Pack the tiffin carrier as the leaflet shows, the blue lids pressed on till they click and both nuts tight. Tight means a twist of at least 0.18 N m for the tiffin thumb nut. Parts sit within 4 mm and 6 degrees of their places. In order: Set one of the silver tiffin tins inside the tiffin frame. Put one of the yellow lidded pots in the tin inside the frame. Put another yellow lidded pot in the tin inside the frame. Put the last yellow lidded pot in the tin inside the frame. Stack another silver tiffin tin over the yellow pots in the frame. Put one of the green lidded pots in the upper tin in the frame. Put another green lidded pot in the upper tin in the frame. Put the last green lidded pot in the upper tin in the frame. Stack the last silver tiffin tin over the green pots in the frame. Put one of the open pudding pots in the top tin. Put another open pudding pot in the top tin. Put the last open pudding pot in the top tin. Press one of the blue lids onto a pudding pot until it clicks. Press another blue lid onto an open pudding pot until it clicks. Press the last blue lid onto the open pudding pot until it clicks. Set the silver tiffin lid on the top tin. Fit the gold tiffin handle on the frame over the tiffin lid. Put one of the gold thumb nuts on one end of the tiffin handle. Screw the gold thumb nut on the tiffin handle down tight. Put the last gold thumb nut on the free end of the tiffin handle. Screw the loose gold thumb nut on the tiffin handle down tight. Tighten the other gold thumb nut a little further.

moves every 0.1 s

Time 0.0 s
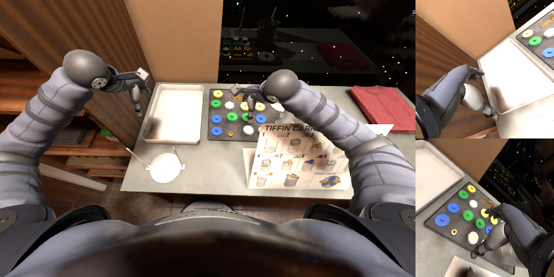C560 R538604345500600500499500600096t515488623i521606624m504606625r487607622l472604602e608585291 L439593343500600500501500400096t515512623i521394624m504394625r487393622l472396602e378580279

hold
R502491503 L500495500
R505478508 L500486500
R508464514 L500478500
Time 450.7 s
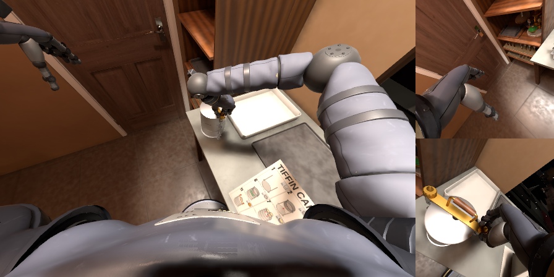C560 R513618352500600500589500547016t512531624i524559624m506565626r490543556l478541551e565546321 L398560340500600500501500400096t515512623i521394624m504394625r487393622l472396602e362554257

hold
Rt507524491
Rt508526490i497491497m499482492
Rt508528489i497490496
Rm500481492
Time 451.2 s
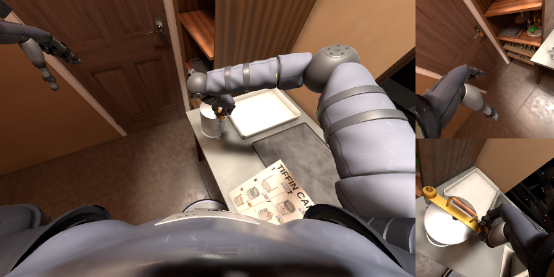C560 R513618352500600500589500546016t512531624i524559624m505565626r490543556l478541551e564546321 L398560340500600500501500400096t515512623i521394624m504394625r487393622l472396602e362554257

Rt506522492i498492497m500486494
R500500499500497500500t502508498i499497499m500495498
R500500499500494500500t500499500i500501500m499501500
R500500499500495500500t500498500i500502500m500502500
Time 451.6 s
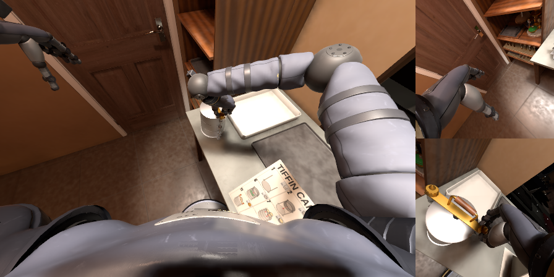C560 R513618352500600500586500551020t512530624i524561625m506567626r490543556l478541551e565546321 L398560340500600500501500400096t515512623i521394624m504394625r487393622l472396602e362554257

Rt500497500i500503500m500503500
Rt500496500i500504500m500504500
Rt501493500i500509500m500506499r500500503l501499504
Rt502494500i500509500m500503499r500499504l500499503
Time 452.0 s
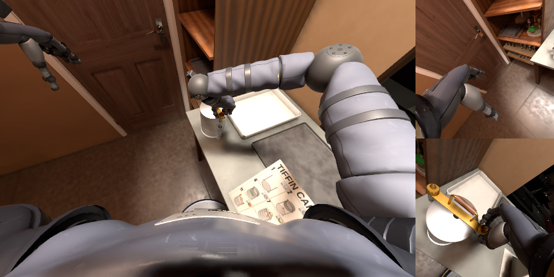C560 R513618352500600500586500552031t513524624i524568625m506572626r490542557l478541552e565546321 L398560340500600500501500400096t515512623i521394624m504394625r487393622l472396602e362554257

Ri500506500r500498507l501498506
Rt502499500i500502501m501499500r500499504l500499503
Rr500500504
Rr500500502l500500502
Rr500500502
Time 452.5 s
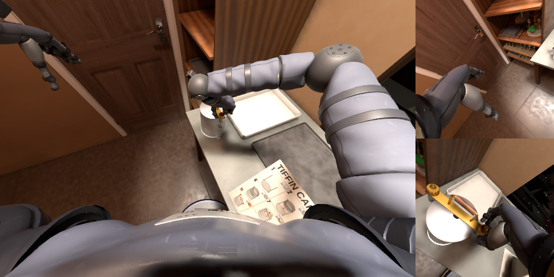C560 R513618352500600500586500552035t515522624i524572626m507572625r490541564l478539557e565546321 L398560340500600500501500400096t515512623i521394624m504394625r487393622l472396602e362554257

Rr500500502
R501499500500497500500r500500502l501500502
R501499499500494500500r500499501
R501500499500492500500r500499501
